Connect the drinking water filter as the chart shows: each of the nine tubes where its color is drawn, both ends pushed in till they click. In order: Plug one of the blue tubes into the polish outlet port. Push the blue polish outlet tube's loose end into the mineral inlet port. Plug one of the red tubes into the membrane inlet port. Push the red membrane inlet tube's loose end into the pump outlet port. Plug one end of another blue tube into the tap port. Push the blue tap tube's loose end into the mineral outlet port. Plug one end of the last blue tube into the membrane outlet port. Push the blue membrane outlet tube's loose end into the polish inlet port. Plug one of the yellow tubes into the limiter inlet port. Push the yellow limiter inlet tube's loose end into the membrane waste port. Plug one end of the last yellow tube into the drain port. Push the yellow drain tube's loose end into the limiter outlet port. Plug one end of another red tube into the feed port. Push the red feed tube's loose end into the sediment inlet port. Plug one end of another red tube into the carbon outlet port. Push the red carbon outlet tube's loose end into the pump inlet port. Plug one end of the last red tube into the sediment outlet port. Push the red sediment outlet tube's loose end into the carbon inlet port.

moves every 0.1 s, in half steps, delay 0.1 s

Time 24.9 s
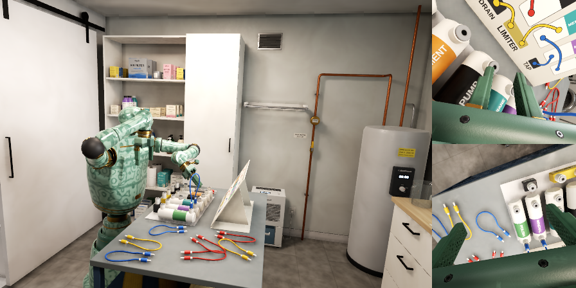C510 R413584591500600501530499595110e373557538 L485626636565566462521437425029e465593727

L509502537480472510500
L509502535481472512500
L509502537481472512500
L509502537480472510500
L509502537480472510500
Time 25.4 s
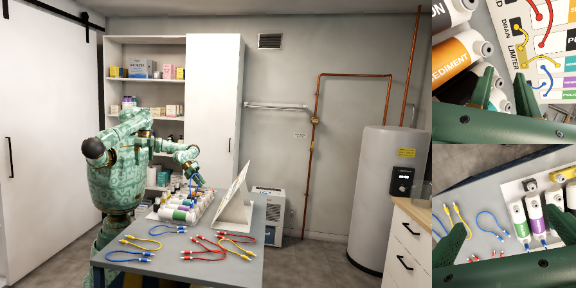C510 R413584591500600501530499595110e373557538 L488627646567567467547428449029e464596735

L509502535480472510500
L509502535480472510500
L507504536481472512500
L508504537479470513500
L507502536478470511500
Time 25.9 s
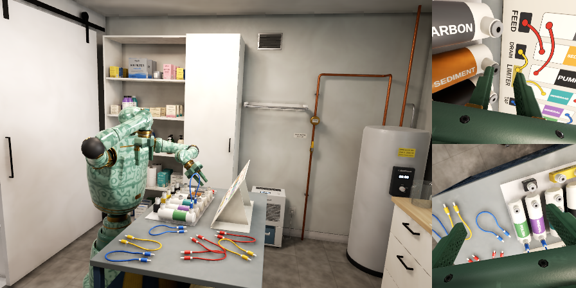C510 R413584591500600501530500595110e373557538 L490628655568568472563427475029e463597741

L507502536480472510500
L505504536480472510500
L505506536480472510500
L508506537480470510500
L507506536480472510500
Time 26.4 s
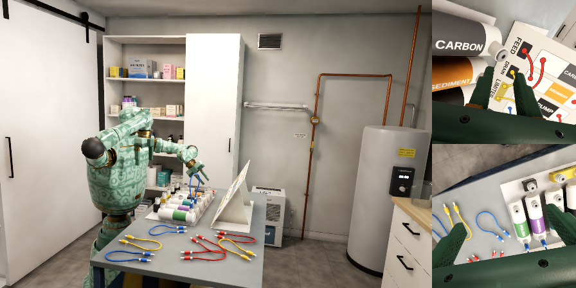C510 R413584591500600501530500595110e373557538 L492629665568570476573432507029e460599749

L505504536480472510500
L504504534480472510500
L504506534483470512500
L504508534483470512500
L504506534480470510500
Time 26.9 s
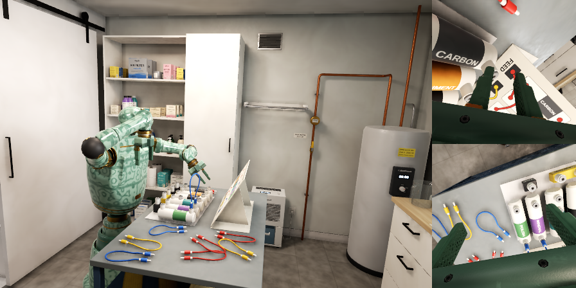C510 R413584591500600501530500595110e373557538 L494631674566573482573443538029e457600755

L503508535480470510500
L503508535482472510500
L504508534482470510500
L504508532482470510500
L502510533482470510500e488492523
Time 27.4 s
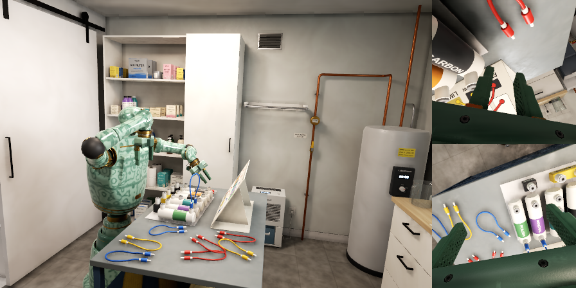C510 R413584591500600501530500595110e373557538 L495633683563576486564460566029e454600762

L502510533482470510500
L501510531482470508500
L501510531482468508500
L501510529482470510500
L501512529482470510500
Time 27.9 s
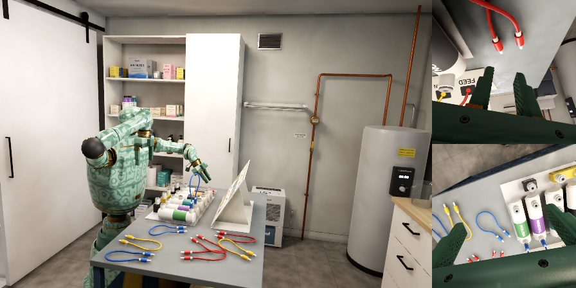C510 R413584591500600501530500595110e373557538 L496636691560579490544478587029e450599767

L500512527484470509500
L501512523484468509500
L500512519484470509500
L498512515484474509500
L499510511487480506500
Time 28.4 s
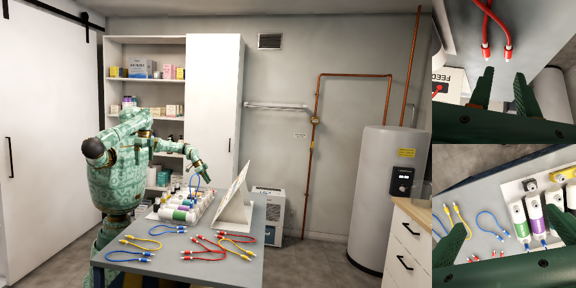C510 R413584591500600501530500595110e373557538 L496640697555583493520495598029e448599771

L500506506492488502500
hold
hold
hold
L506512498501496502500
L514526498502494506500
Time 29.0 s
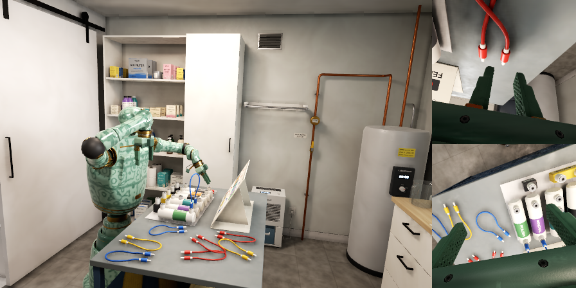C510 R413584591500600501530500595110e373557538 L496641698554584493512500599029e447600771

L522542497502492506500
L522552497500492506500
L514548498
L506538498501498502500
L502524499
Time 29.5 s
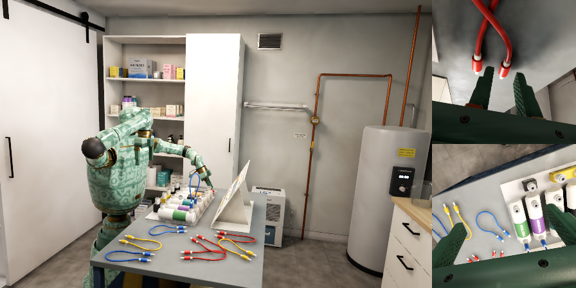C510 R413584591500600500530500595110e373557538 L501653698550587497507500600029e449605767

L500516500
hold
L500504500500500500472
hold
hold
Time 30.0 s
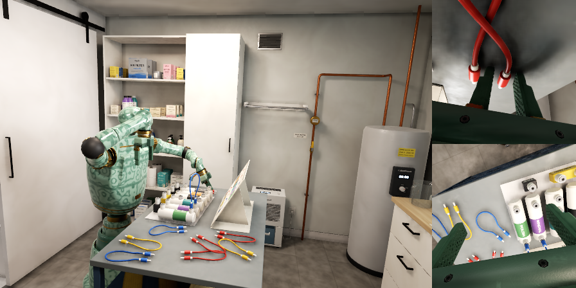C510 R413584591500600501530500595110e373557538 L501655697550587497506500600015e449606767

L499504504
hold
hold
hold
R504484505498500492500 L501482504
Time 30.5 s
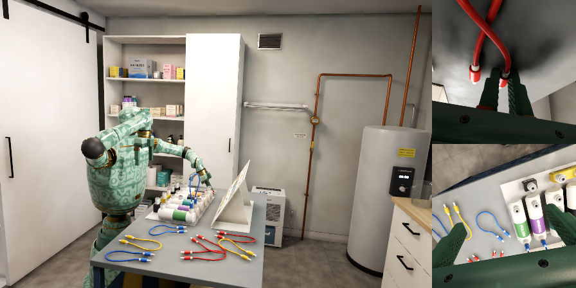C510 R413584591500600501530500595110e373557538 L501655697550587497506500600013e449606767

R509468508495500483500 L504456507
R513460508492500473500 L509426510503506503500
R516460505488500468500 L512412511509512508500
R521464500489500466500 L517418507514518512500
R526466496489500466500 L517430501518524517500
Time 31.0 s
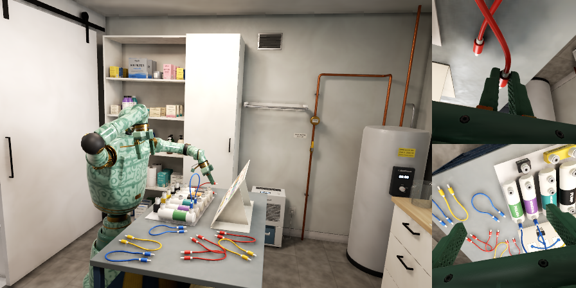C510 R416576593520598493530500595110e373552540 L503640699547588498512496599013e450600768

R525472494490500469500 L517440495519528519500
R519478494492500475500 L515444489516530518500
R510488497495500485500 L516448484516532518500
L515452481516534516500
L513456475513534515500
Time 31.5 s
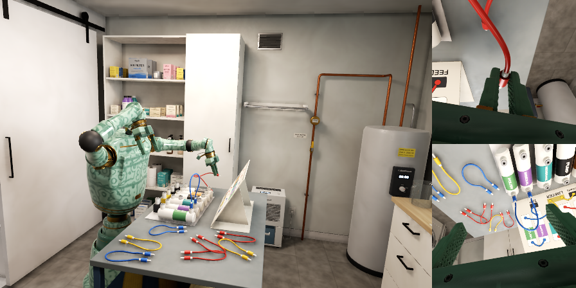C510 R421570591540591487530501595110e370550540 L508625697531595502540485590013e457591759

L512462471511534513500
R498498501 L511464469510536512500
L511466467509536510500
L508470464509536508500
L506474460508538506500
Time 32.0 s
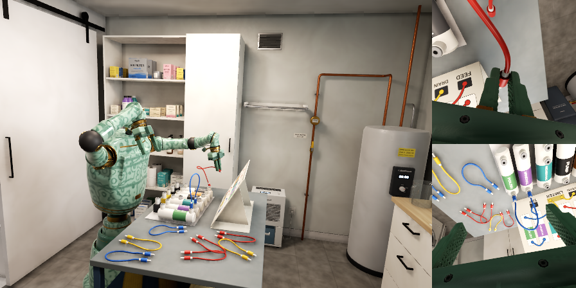C510 R421570591540591487530501595110e370550540 L511615689521598503569484571013e462584747

L505478461508538504500
L505480461509538501500
L502482460508540500500
L500484458508540500500
L500486458508538498500
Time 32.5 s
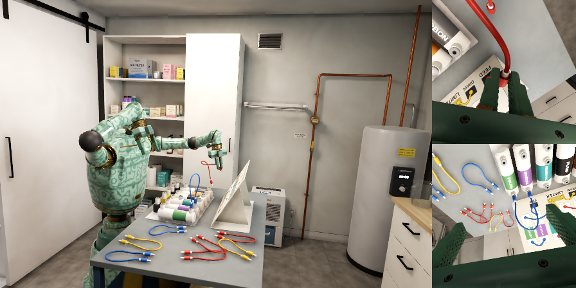C510 R421570591540591487530501595110e370550540 L512610677519598504591481537013e465581733

L498488459507538496500
L496490459506538494500
L496492459506538494500
L496494459508538493500
L493496458510538491500e501520464
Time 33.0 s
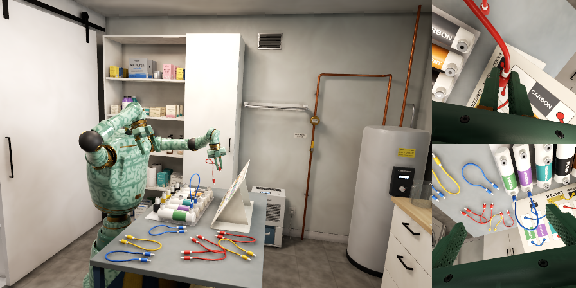C510 R421570591540591487530501595110e370550540 L511607667524597503597476505013e466582726

L492496461509538489500e501520470
L490496461509536489500
L490498461509536489500
L490500461509536489500
L488500462510536486500
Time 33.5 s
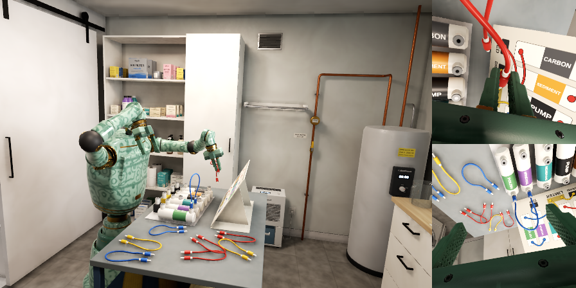C510 R421570591540591487530501595110e370550540 L509607657534594501590468470013e466586718

L486502462512536486500
L486502462512534486500
L486502462512534486500
L484504463512534484500e495528476
L482504464512534484500e493530477
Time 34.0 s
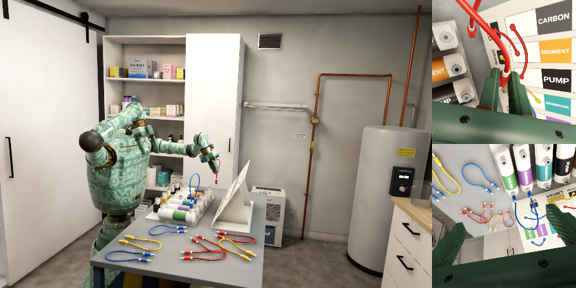C510 R421570591540591487530501595110e370550540 L506608646546589498570462440013e465590711

L482506464514534483500
L482506464514534483500
L481508466513532481500
L480506464515532481500
L479508467515530481500
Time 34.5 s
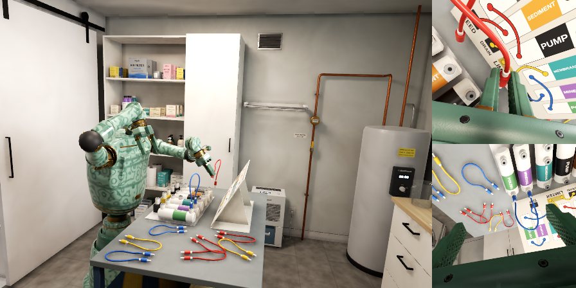C510 R421570591540591487530501595110e370550540 L501610636560580492539462416013e463598705

L479508467515530481500
L477510467517530480500
L477512467517530480500
L477512467517530480500
L476512470517530480500
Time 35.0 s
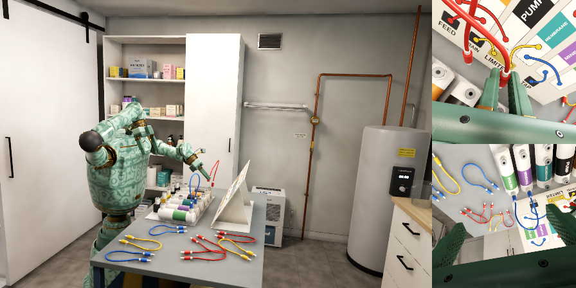C510 R421570591540591487530500595110e370550540 L495613627571569486508472404013e461602702

L475514472518528478500
L476516472518526478500
L476516472518528478500
L475516474518526478500
L476520478518524478500
